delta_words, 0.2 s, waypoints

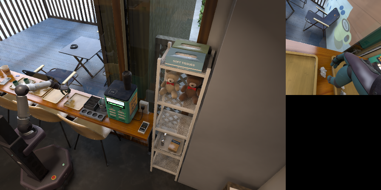R -861 1408 1531, 0 100 0, 78 0 62, 32, tips 15 23 124, 23 71 125, 6 71 126, -10 40 66, -21 39 60. Base. Camera 1474, 0 68 73, 100 0 0

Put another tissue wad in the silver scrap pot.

R left 9 down 42 away 10 close 2t500502500i500499500m500497500r500500500l500500500 B500500500
